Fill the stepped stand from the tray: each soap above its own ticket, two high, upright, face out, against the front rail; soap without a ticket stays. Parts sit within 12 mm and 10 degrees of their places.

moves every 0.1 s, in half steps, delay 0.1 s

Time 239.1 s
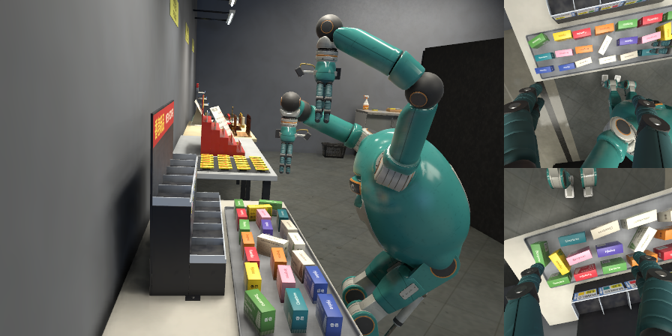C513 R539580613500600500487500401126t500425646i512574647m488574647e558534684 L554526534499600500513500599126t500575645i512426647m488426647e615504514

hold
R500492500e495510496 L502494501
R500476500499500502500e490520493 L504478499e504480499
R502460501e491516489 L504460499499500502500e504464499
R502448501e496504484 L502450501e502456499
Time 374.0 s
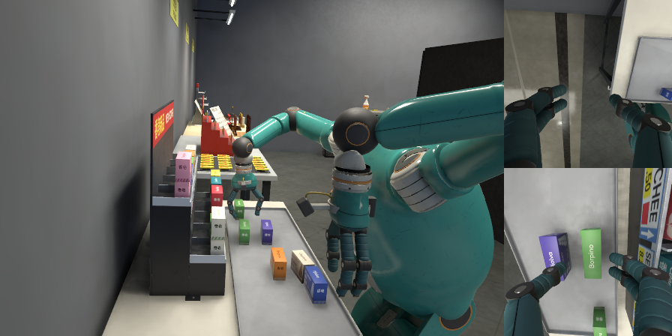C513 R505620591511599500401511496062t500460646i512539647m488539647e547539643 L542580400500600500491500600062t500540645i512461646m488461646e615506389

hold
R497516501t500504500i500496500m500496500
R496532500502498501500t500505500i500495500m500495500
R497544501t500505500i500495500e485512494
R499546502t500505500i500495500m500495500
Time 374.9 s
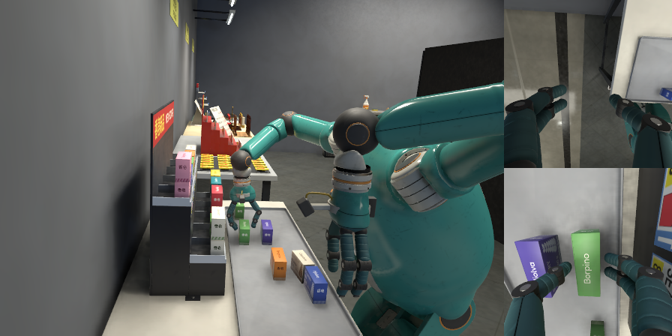C513 R504633592511599501401511496044t500469646i512531647m488530647e543545642 L542580400500600500491500600062t500540645i512461646m488461646e615506389

R500504500t500506500i500495500m500494500
Rt500506500i500495500m500494500
Rt500506500i500495500m500494500
Rt500501500i500494500m500499500
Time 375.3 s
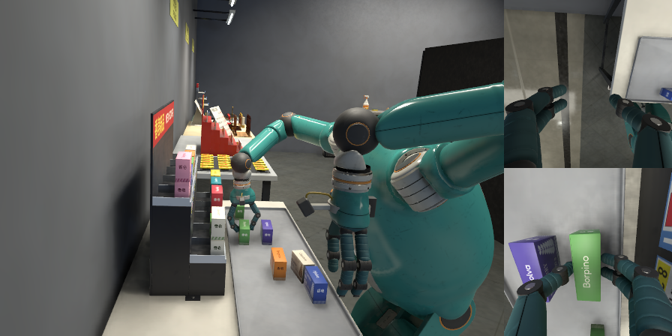C513 R504634592510599501401510496033t500475646i512525647m488525647e543545642 L542580400500600500491500600062t500540645i512461646m488461646e615506389

Rt500504498i500498499m500496498
Rt500508497i500496498m500494498
R500496500t500512496i500494498m500492497
R500476500t500511497m500492498
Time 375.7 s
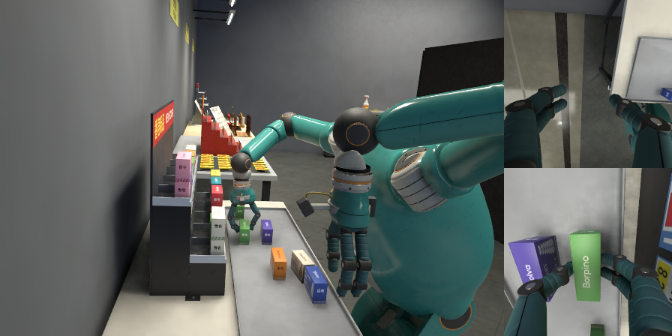C513 R504634592511599501401511496032t500475645i512525647m488524647e543545642 L542580400500600500491500600062t500540645i512461646m488461646e615506389

R500450500500494500500t500510497
R500424500500474500500i500493498
R500408500500450500500
R503402499500432500500
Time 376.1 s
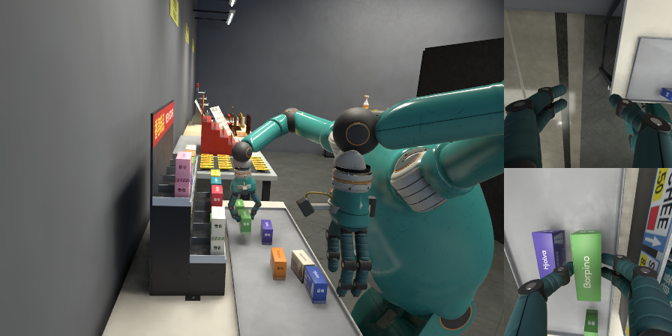C513 R504618592510599503403510476032t500476645i512525647m488524647e546539643 L542580400500600500491500600062t500540645i512461646m488461646e615506389

R505404498500424500500
R506408494500420500500
R505412491500418500500
R501416487500418500500
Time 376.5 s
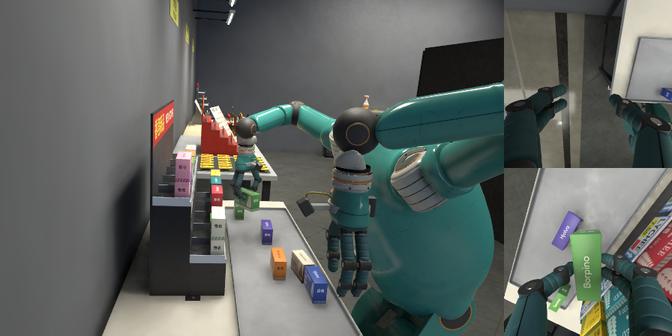C513 R505598591506600507433510426032t500476645i512525647m488524647e549533643 L542580400500600500491500600062t500540645i512461646m488461646e615506389

R493418480500418500500
R487422474500418500500e480486486
R483426472500416500500e474484481
R483428470503416499500
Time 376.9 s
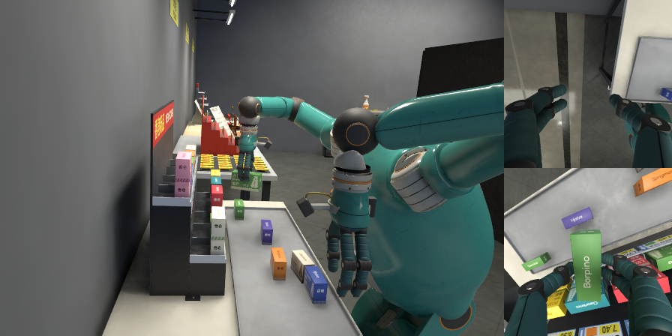C513 R503581585501600510489510401032t500476645i512525647m488524647e546529640 L542580400500600500491500600062t500540645i512461646m488461646e615507389

R482428471502418501500
R477430471500418500500
R471432470500418500500
R459438467500418500500
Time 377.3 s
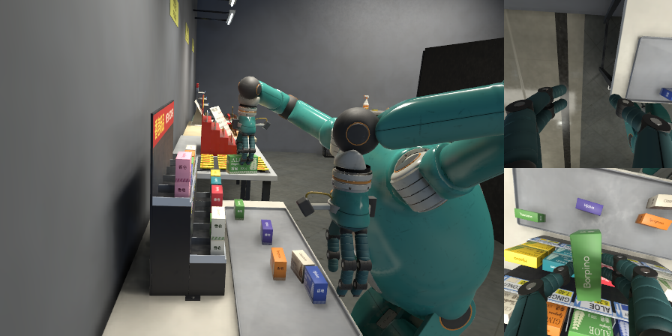C513 R497565579495599509549510413032t500476645i512525647m488524647e538528635 L542580400500600500491500600062t500540645i512461646m488461646e615506389

R447444468500416500500e462484465
R437454469500416500500e468474463
R428460473502418501500e466472458
R418470474501420503500e461486455
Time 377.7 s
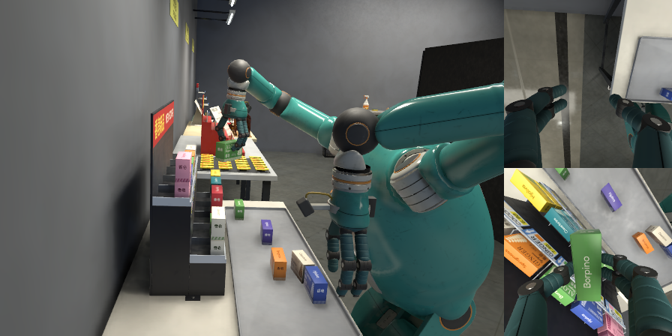C513 R484555572491600504590510458032t500476645i512525647m488524647e530523626 L542579400500600500491500600062t500540645i512461646m488461646e615506389

R408480476499422502500e460490452
R404490478499434502500e461490448
R405494481501450503500e461492443
R420502487502472501500
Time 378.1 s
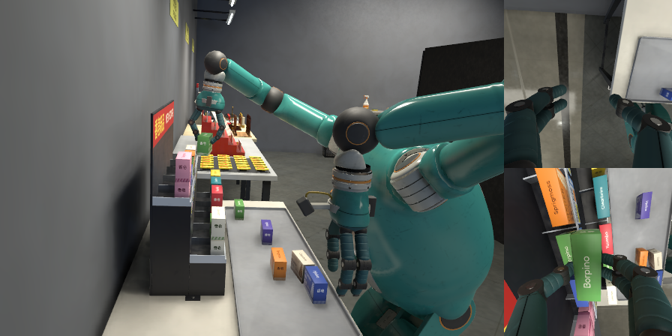C513 R464552568490600499599510506032t500476645i512525647m488524647e520522614 L542580400500600500491500600062t500540645i512461646m488461646e615507389

R440500492
R468502496
R489500499
hold
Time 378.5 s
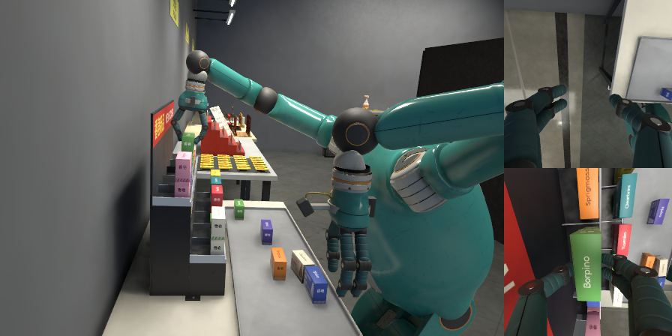C513 R455552567490600499599510510031t500476645i512525647m488524647e516522608 L542580400500600500491500600062t500540645i512461646m488461646e615506389

hold
R500508500t500508498
R500516500500498500500t500507498i500494498m500493498
R500520500t500506498i500495498m500494498
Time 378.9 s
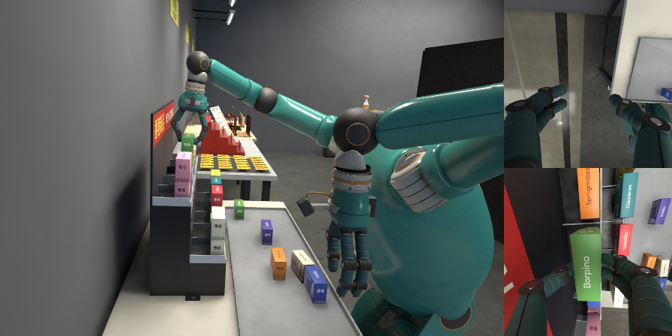C513 R455554566490600499599510510032t500476645i512525647m488524647e516523609 L542580400500600500491500600062t500540645i512461646m488461646e615506389

R502518501i500496499
R502514501t500506499
R503508499t500506499m500495499
Rt500505499
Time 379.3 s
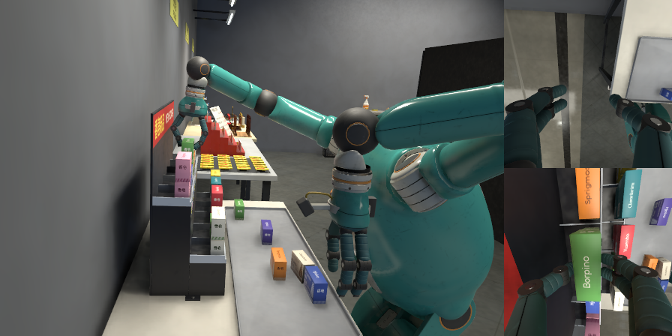C513 R455557567490599499599510511032t500475646i512525646m488524647e517524610 L542580400500600500491500600062t500540645i512461646m488461646e615506389

hold
R500500500i500496499
hold
Rt500504499i500497499m500496499
Rt500501500i500499500m500499500
R500498500t500499500i500501500m500501500
Rt500498500i500502500m500502500
R500494500t500497500i500504500m500504500
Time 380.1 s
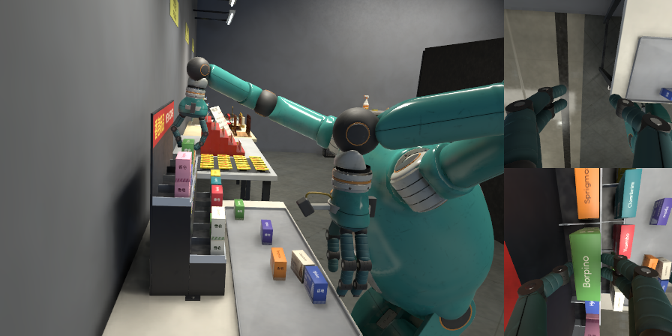C513 R456557567490600499599510511035t500473646i512526647m488526647e517524610 L542580400500600500491500600062t500540645i512461646m488461646e615506389

R500476500t500496500i500505500m500505500
R501456498t500488500i500512500m500511500
R505442496t500488500m500511500e502464480
R514438487e508456482
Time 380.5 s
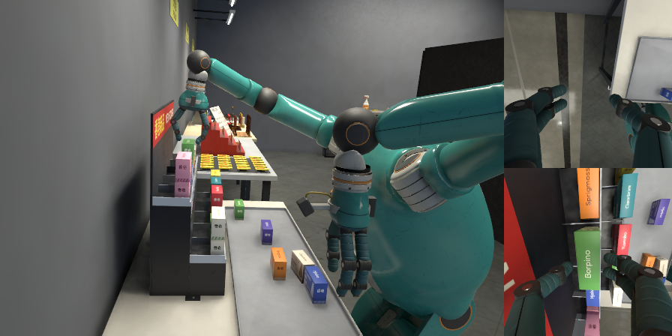C513 R456549566490600499599510511053t500464646i512535647m488534647e517520607 L542580400500600500491500600062t500540645i512461646m488461646e615506389

R535462467501500498500e510464490
R556496446500500496500e513474501
R569524435500500496500e511488509
R572536433500500496500t500500499
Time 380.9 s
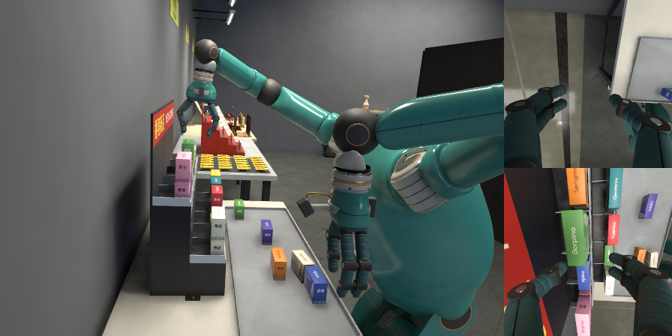C513 R467546556492600499599508511061t500460646i512538646m488539647e519514607 L542580400500600500491500600062t500540645i512461646m488461646e615507389

R572548433501500494500
R571552432499500493500
R570552434498502495500
R570554434499500493500e489504482
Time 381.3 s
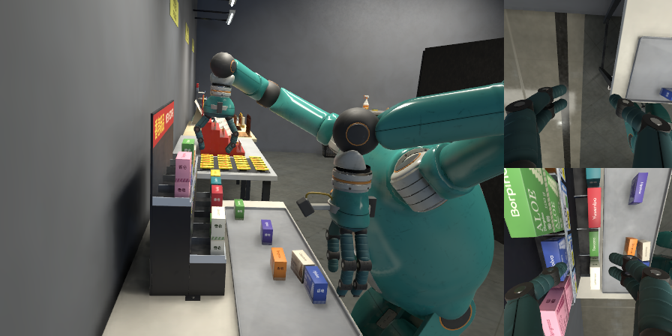C513 R482557541495600500599505510061t500460645i512538646m488539647e517517605 L542580400500600500491500600062t500540645i512461646m488461646e615506389

R570556434499500493500e485504473
R570556434499500493500
R569558435499500493500
R566558436499500493500
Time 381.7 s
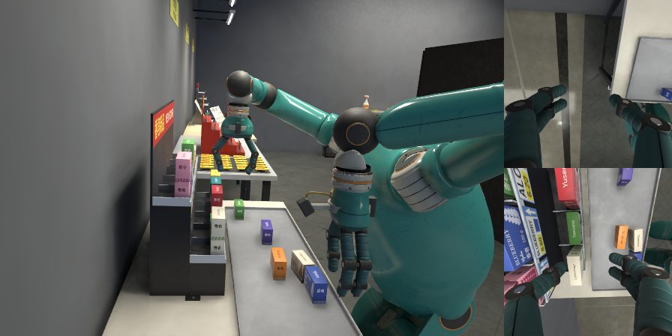C513 R497569526500600500599500510061t500460645i512538646m488539647e513518598 L542580400500600500491500600062t500540645i512461646m488461646e615506389

R566558436499500493500
R566558436501500494500
R569558435501500494500
R569560435498500495500
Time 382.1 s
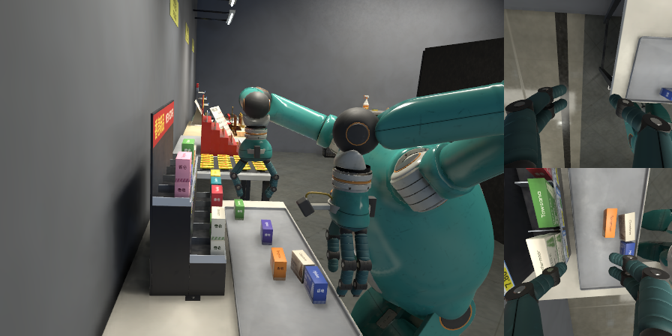C513 R512582512505600501599495510061t500460645i512538646m488539647e508523586 L542580400500600500491500600062t500540645i512461646m488461646e615506389

R566560436498500495500
R566560436498500495500
R566560436500500496500
R566560436500500496500
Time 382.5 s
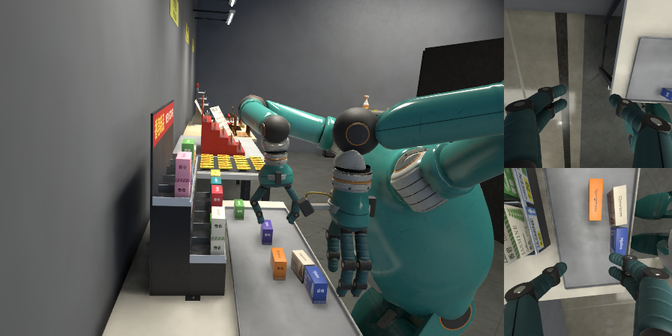C513 R527596498508600501599492510061t500460645i512538646m488539647e505530569 L542580400500600500491500600062t500540645i512461646m488461646e615506389

R566560436500500496500
R566560436e507528419
R565558438499500497500
R564554440
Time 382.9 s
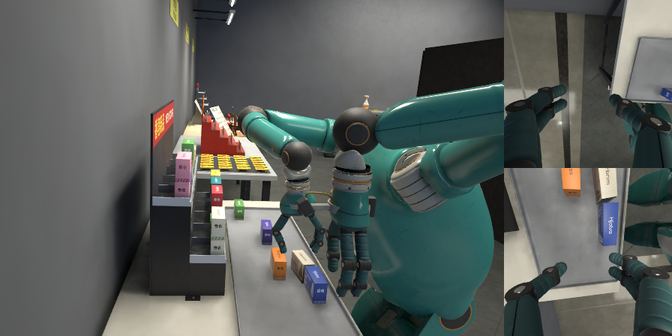C513 R541609483511599502599489510061t500460645i512538646m488539647e506537550 L542580400500600500491500600062t500540645i512461646m488461646e615506389

R555548448
R541536459
R523518479
hold
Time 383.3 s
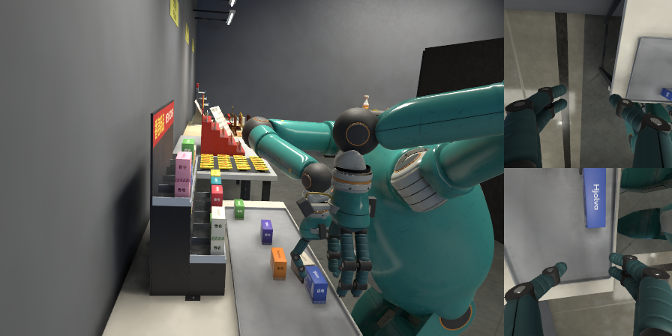C513 R550617474511599502599489510061t500460645i512538646m488539647e510543538 L542580400500600500491500600062t500540645i512461646m488461646e615506389

hold
hold
hold
B499496500
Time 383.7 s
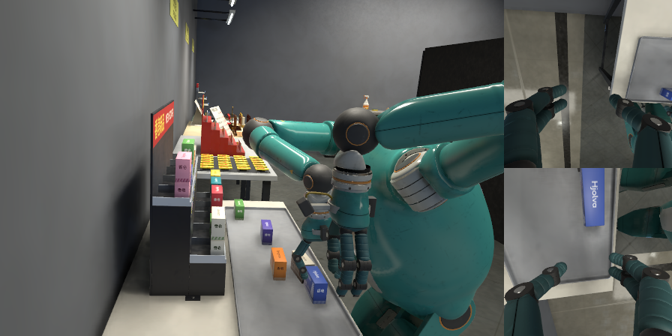C513 R550617475511599501599489510061t500460645i512538646m488539647e510543538 L542580400500600500491500600062t500540645i512461646m488461646e615506389

B497489500
B496481500
B494475500
B493471500
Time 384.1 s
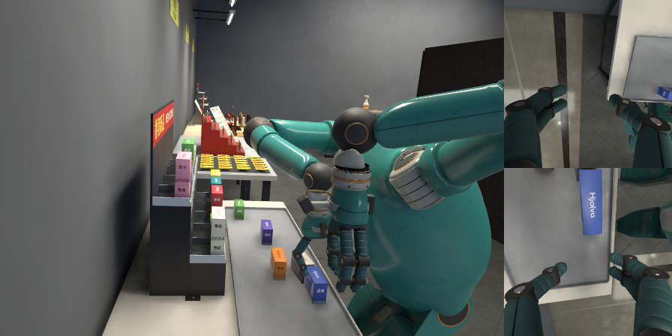C513 R551617482511599501599489510061t500460645i512538646m488539647e511543546 L543580407500600500491500600062t500540645i512461646m488461646e616506396

B493469500
B493468500
B493470500
B494474500
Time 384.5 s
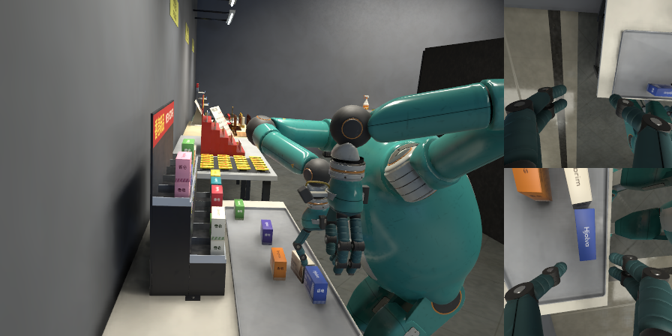C513 R553616496511599501599489510061t500460645i512538646m488539647e513543559 L545580421500600500491500600062t500540645i512461646m488461646e618506410

B496479500
B497486500
B498494500
hold
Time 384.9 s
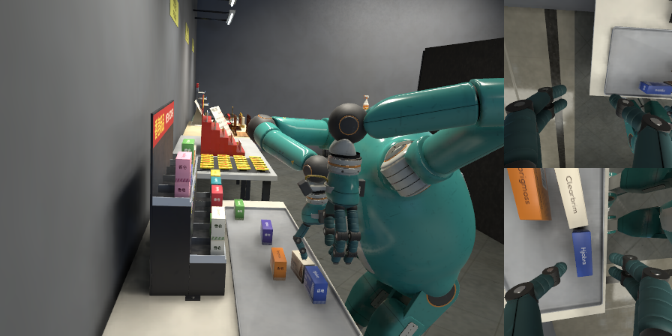C513 R554616503511599501599489510061t500460645i512538646m488539647e514543566 L546579428500600499491500600062t500540645i512461646m488461646e619506417

hold
hold
hold
hold
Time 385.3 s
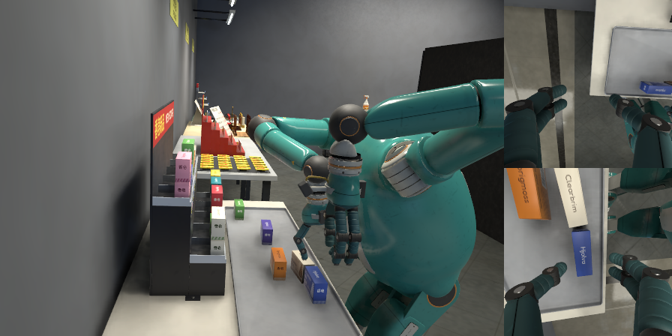C513 R554616502511599501599489510061t500460645i512538646m488539647e514543566 L546580427500600500491500600062t500540645i512461646m488461646e619506417

hold
hold
R497520496t500505500i500495500m500495499
R492544493500498500500
R492562493i500495500m500495500
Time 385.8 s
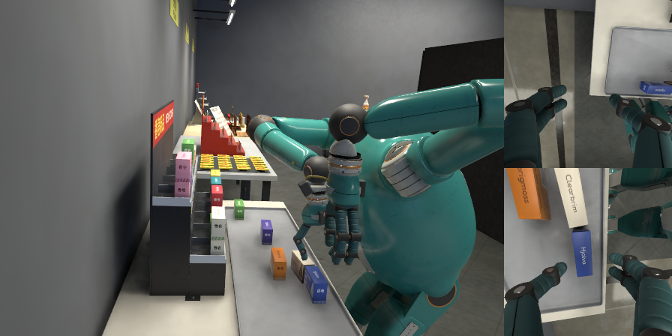C513 R554620502511599501599489510058t500462645i512537647m488537647e514546565 L546580427500600500491500600062t500540645i512461646m488461646e619506417

R496568495t500505500i500495500m500495500
R498554499499500502500t500505500i500495500m500495500
R500534500i500495500m500495500
R500520500t500505500i500495500m500495500
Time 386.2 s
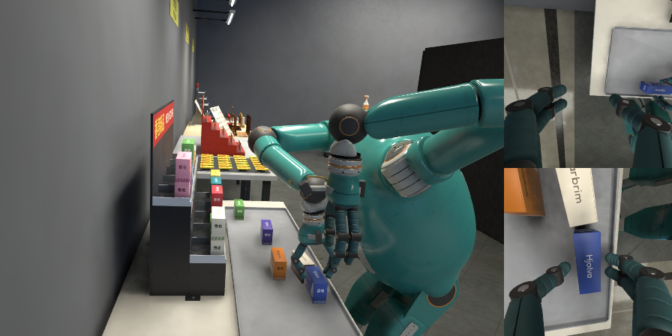C513 R552632501510599501599489511046t500468645i512531647m488531646e514553564 L546580427500600500491500600062t500540645i512461646m488461646e619506417

R500512500t500504500i500495500m500495500
R500506500t500504500i500495500m500495500
Rt500504500i500495500m500495500
Rt500504500i500495500m500495500
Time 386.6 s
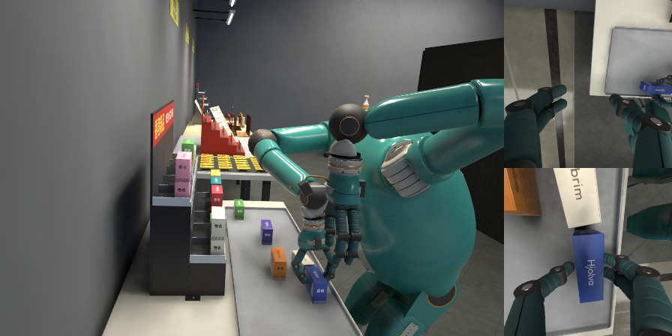C513 R552634501510599501599490511037t500472645i512526647m488526646e515554564 L546580427500600500491500600062t500540645i512461646m488461646e619506417

Rt500504500i500495500m500495500
Rt500501500i500499500m500499500
Rt500505499i500497499m500497499
R500496500t500508497i500495498m500495498
R500476500t500509497i500494498m500494498
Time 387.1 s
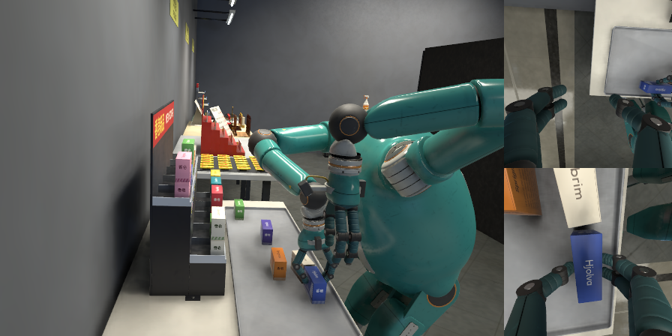C513 R552634501510599501599490511033t500474645i512524647m488524647e515554564 L546580427500600500491500600062t500540645i512461646m488461646e619506417

R500450500500504500500t500510497i500493498m500493498e495464504
R497420501500520500500t500509498e494446510
R494400503500538500500e494436519
R487390502501552498500e493430528
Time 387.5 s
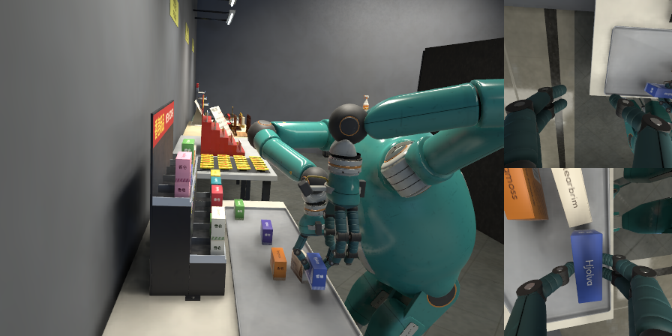C513 R552618501510599499599490496032t500475645i512523646m488523646e513543567 L546579427500600500491500600062t500540645i512461646m488461646e619506417

R481392505501562498500
R473396508502566501500
R462400511502568501500
R445412512501572498500e499442547
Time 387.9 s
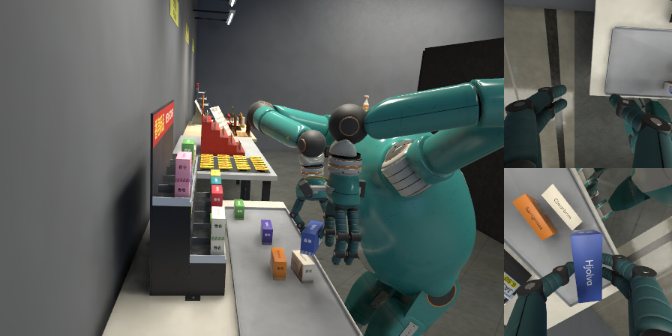C513 R546595503508600495586490450032t500475645i512523646m488523646e513529574 L546580427500600500491500600062t500540645i512461646m488461646e619506416

R429426515501574498500e499450550
R417448517500574500500e499462550
R407466519500574500500
R403476526500574500500
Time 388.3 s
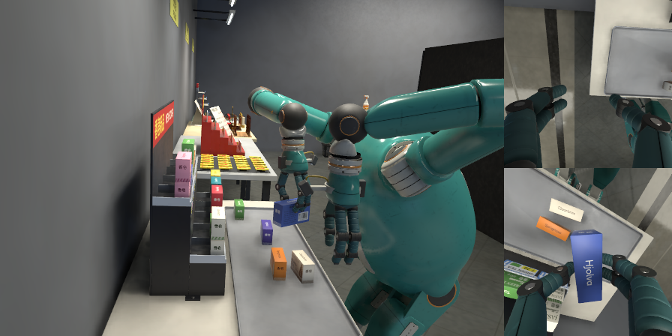C513 R528583507505599490546489412032t500475645i512523646m488523646e512520585 L546580427500600500491500600062t500540645i512461646m488461646e619506417

R404478531502574501500
R409470536502576501500e504478541
R416462540500576500500e508472543
R423450546500576500500e512466544
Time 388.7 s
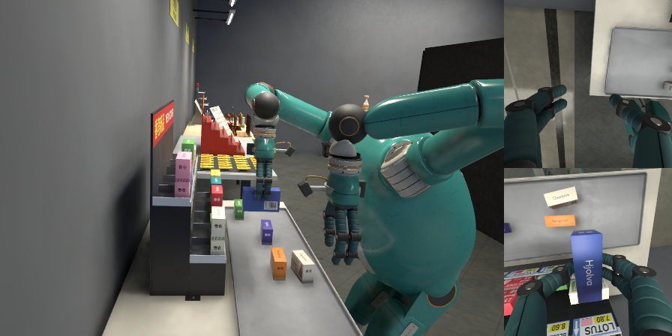C513 R508576515500599489490489401032t500475645i512523646m488523646e513516595 L546580427500600500491500600062t500540645i512461646m488461646e619507417

R432442551502576501500e517460539
R442440554502574501500e518464538
R445432556500572500500e521462537
R441434556500572500500
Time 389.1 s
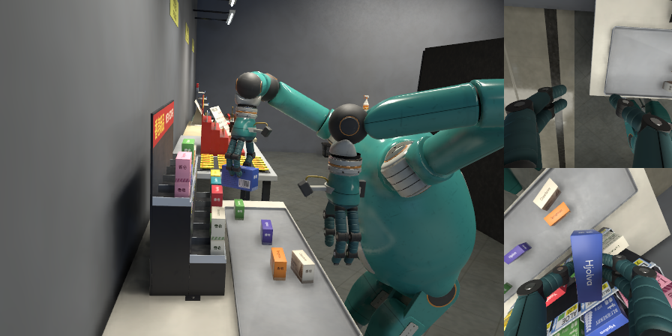C513 R495563527494599491439490422032t500475645i512523646m488523646e517508604 L546580427500600500491500600062t500540645i512461646m488461646e619506417

R434438552502572501500
R419452542502568501500
R404464531502564501500
R396482517502560501500e497504452
